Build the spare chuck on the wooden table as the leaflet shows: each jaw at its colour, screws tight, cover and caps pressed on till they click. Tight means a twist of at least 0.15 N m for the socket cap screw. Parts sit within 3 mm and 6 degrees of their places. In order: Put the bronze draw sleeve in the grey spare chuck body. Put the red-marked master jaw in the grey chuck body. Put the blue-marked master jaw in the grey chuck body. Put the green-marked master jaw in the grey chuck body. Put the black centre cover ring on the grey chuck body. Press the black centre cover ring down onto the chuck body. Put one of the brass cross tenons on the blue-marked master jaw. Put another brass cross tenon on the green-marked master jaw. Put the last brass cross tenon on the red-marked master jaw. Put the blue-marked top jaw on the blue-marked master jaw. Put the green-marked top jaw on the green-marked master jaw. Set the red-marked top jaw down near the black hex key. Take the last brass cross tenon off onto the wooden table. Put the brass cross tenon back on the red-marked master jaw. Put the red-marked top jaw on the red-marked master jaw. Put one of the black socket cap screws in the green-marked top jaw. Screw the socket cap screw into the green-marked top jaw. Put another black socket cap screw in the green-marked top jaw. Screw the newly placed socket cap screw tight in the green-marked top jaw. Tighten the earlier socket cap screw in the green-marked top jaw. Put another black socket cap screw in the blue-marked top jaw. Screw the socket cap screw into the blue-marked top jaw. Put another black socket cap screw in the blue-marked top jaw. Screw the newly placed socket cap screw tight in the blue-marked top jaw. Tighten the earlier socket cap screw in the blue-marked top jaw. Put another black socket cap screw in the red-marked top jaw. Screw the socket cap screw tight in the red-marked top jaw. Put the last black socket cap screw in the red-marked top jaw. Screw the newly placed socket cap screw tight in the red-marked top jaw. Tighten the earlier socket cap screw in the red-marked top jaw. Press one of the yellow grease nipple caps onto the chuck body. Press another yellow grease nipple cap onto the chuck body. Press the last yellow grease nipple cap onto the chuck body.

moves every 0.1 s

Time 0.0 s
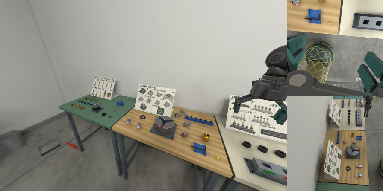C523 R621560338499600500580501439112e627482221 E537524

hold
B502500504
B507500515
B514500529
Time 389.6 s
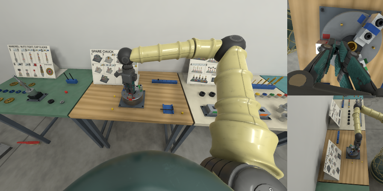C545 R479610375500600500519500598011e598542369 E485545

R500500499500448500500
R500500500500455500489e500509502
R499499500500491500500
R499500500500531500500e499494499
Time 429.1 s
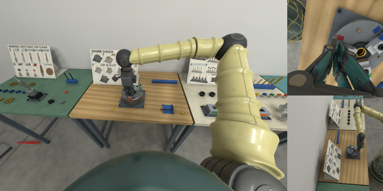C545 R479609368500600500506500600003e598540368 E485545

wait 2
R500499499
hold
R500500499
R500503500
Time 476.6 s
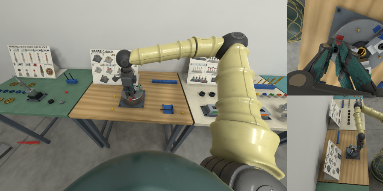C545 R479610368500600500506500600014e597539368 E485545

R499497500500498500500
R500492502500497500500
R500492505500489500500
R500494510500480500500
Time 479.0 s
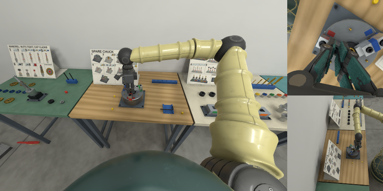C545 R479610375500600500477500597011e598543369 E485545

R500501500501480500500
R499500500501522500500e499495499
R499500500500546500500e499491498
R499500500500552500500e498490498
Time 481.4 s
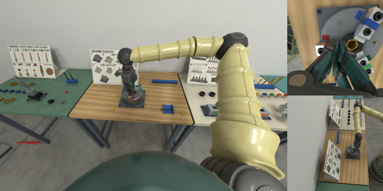C545 R479610375500600500550500587003e598539368 E485545

R500500500500486500505
R500500499500458500500e501509502
R500501499500449500500e501512503
R500500500500447500500e501512503
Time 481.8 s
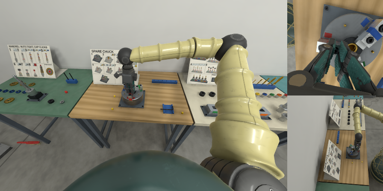C545 R479610375500600500507500600011e598541369 E485545

R499500500500447500500e502511503
R499500500500461500489
R500500500501500500500e500501500
R500500500501536500500e500496499
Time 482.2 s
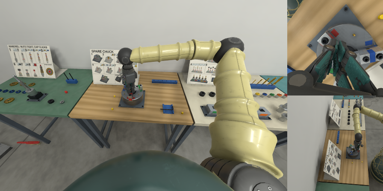C545 R479610375500600500463500593003e598544369 E485545

R500500500500551500500
R500500500500553500500e498488497
R500500500500552500500
R500500500500547500510e499489497
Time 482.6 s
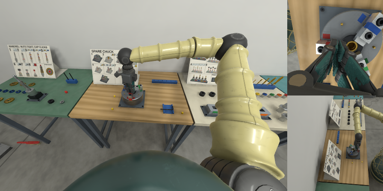C545 R479610375500600500530500596003e598539368 E485545

R500500500500513500505
R499500499500472500500e502507502
R499501500500452500500e501513504
R500501500500447500500e501512503
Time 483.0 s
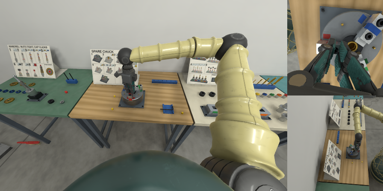C545 R479610375500600500528500596011e598541369 E485545

R500500500500448500500e501512503
R500500500500449500489
R500501500500475500500e500505501
R500500499501517500500e498500500
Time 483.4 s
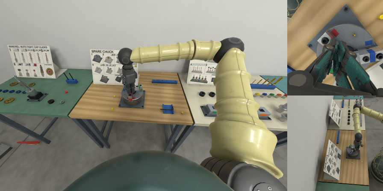C545 R479611375500600500457500590003e598544369 E485545

R500500499500544500500
R499500500500552500500e499487497
R499500500500553500500e498489497
R499500500500552500500e499489497
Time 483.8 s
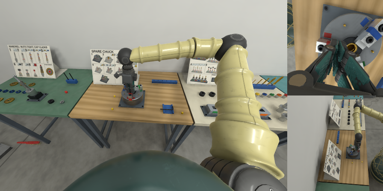C545 R479610375500600500527500596003e598540368 E485545

R500500500500536500510
R500500500500496500505e500503501
R499500500500466500500e501509503
R500501500500467500500
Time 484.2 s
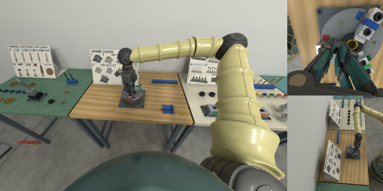C545 R479611375500600500532500595011e598540368 E485545

R500500500500478500500
R500500499500482500500e501506501
R500500500500483500500
R500501500500483500500
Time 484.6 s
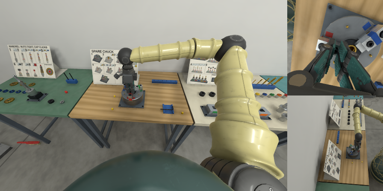C545 R479610375500600500502500600011e598542369 E485545

R499500500500482500500e500503501
R499500499500471500500e500508502
R500500500501458500489
R500500500501481500500e500504501
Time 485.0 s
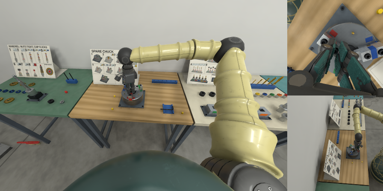C545 R479610375500600500459500591011e598544369 E485545

R500500500500522500500
R499500500500546500500e500491498
R500500500500552500500e499491498
R500500500500496500500
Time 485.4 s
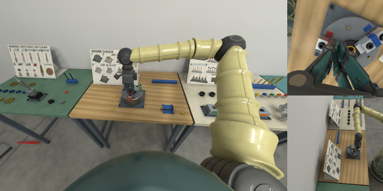C545 R479611375500600500509500600004e598541369 E485545

hold
R500500500500485500500
hold
hold
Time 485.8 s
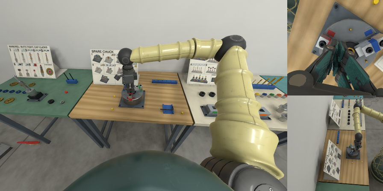C545 R479611375500600500486500599003e598542369 E485545

R499500500500483500510e500508502
R499500500500470500495
R499500500500491500500
R499500500500521500500e500496499
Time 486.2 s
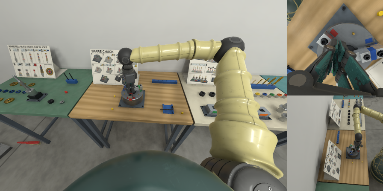C545 R479610375500600500466500594003e598543369 E485545

R500500500500534500500
R500501500500537500500e498495499
R499500500500538500500
R500500500500500500500e500500500
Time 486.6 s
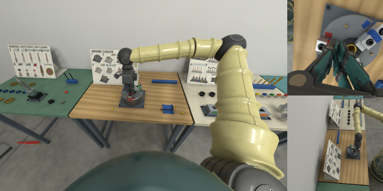C545 R479611375500600500517500599005e598540368 E485545

hold
hold
hold
hold
R499500500500499500510
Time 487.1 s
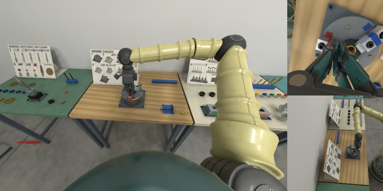C545 R479611375500600500503500600003e598541369 E485545

R499499500500489500505
R500499500500480500508
R500500500500485500500e501505501
R500499500
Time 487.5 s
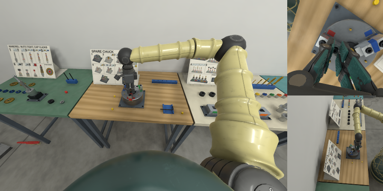C545 R479610375500600500483500599014e598542369 E485545

R499497499
R496493498500500500504
R488491493
R478491489500501500506e479492505
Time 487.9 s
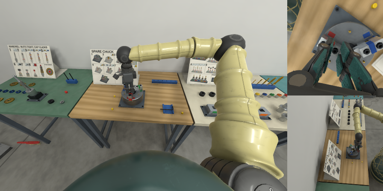C545 R477608374500600500482500598018e596541369 E485545

R466494484e467494509
R460498480500501500505e460492509
R460507479500501500500e458495509
R464517481500501500504e461504510
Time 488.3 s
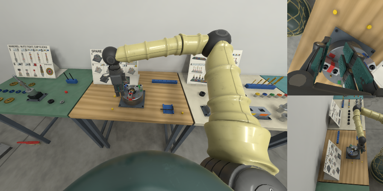C545 R462607366500600500484500599029e580537373 E485545

R469529484e466512510
R474538487500501501500e470516509
R478540489e473517508
R481537490500501501500e476518507
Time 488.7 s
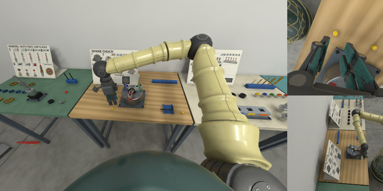C545 R451620361501600500485500599034e566543377 E485545

R485527493e483514505
R491518495e489509503
R496507498e496503501
Re499501500
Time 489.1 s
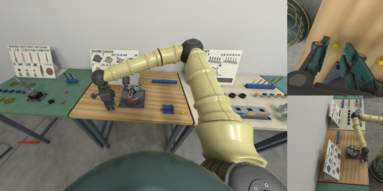C545 R445631358500600500486500599034e560548378 E485545

hold
hold
R500504500500500500495
R501508500500500500491
R501512501
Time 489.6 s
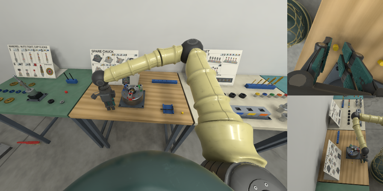C545 R445632358500600500486500599025e560548378 E485545

R500513501e498509502
R500511500e499509502
R500507500e499505501
R500503500
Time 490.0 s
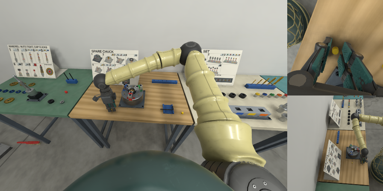C545 R445637358500600500486500599025e560551379 E485545

hold
R500500500500500500475
hold
hold
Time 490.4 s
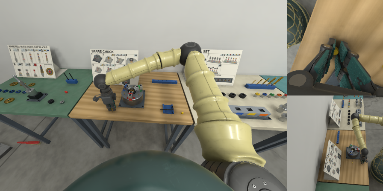C545 R445638359500600500486500599011e560551379 E485545

hold
hold
hold
R500496500
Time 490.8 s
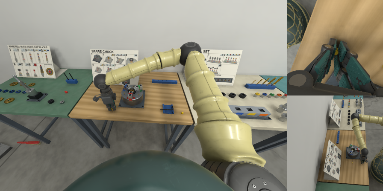C545 R445637359500600500486500599008e560551379 E485545

R501490501
R504479503e507490497
R508468507e513487496
R512460512500501499500e518481494
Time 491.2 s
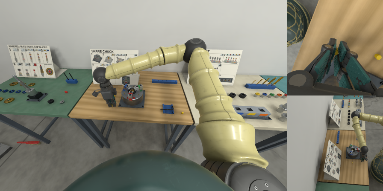C545 R448627361500600500486500599008e563547378 E485545

R515456515e521479493
R518456517500501499500e523481492
R520460519500501500500e525483491
R524471523500501500500e527490492
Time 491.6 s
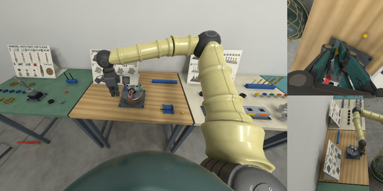C545 R456608369500600500487500599008e573539375 E485545

R526483526e528497494
R525499524500501499500e524504496
R520512520e519508498
R512518512e510512501
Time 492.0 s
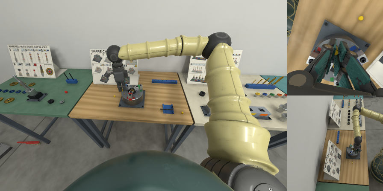C545 R466609378500600500489500599008e584540373 E485545

R505519505e504510502
R501515500
R499509499
R499504499
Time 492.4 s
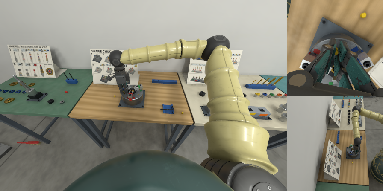C545 R467615379501600500489500599008e585543373 E485545

hold
R500500500
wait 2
R500502500
R500504501499500501500
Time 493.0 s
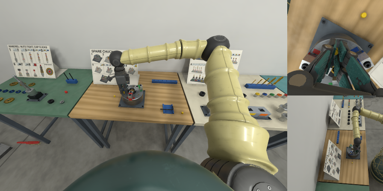C545 R467615379501600500489500599008e585543373 E485545

R500505501
R500505500
R500505499
R500504499
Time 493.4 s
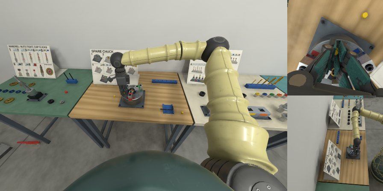C545 R467617379500600499489501599008e585544374 E485545

R500504500
R500505500
R500505500
R500506500
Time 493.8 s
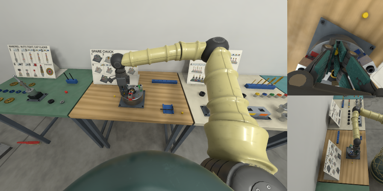C545 R467619379499600499489501599008e585545374 E485545

R500504499
R500501500
R500500500e500503501
hold
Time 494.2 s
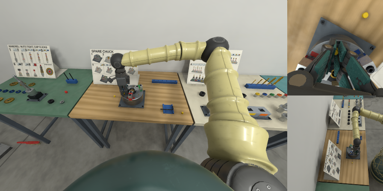C545 R467619379500600499489501599008e585545374 E485545

hold
R500499499
hold
R500499499499500499510
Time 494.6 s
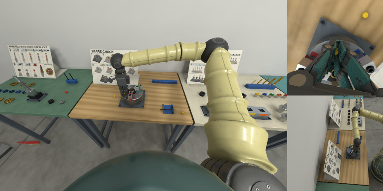C545 R467619379499600500489500599008e585545374 E485545

hold
R500500500500500500500
R500500500
R500498500
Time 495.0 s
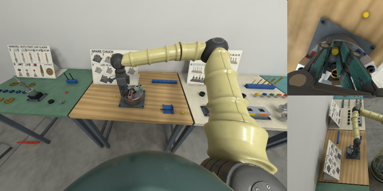C545 R467619379500600499489501599018e585545374 E485545

R500494500
R499489500501501500500
R498481500e499492498
R495476502500503500504e496490498
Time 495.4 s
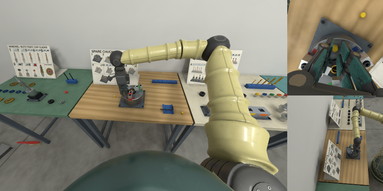C545 R467615379500600500489500599018e585543373 E485545

R486478506500508500500e486489500
R475484511500513500507e475491503
R466498514500518499500e466496506
R464513516500522500504
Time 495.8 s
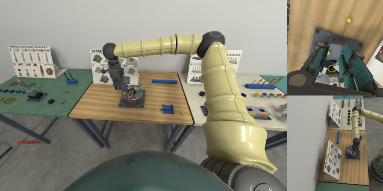C545 R457607384500600500508500600028e575539374 E485545

R469528514500524500500
R476537511500524500500e472513507
R481543508501523500500e478518507
R485541506501520501500e482517506
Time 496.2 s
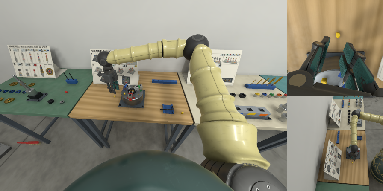C545 R447620389501600499539501592032e562544377 E485545

R490529504501514501500e489512504
R494517502501508501500
R497508501500504501500
hold
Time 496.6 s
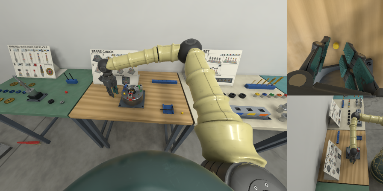C545 R442631390500600500555500583032e558548378 E485545

hold
hold
R500503500500500500497
R500507501500500500493
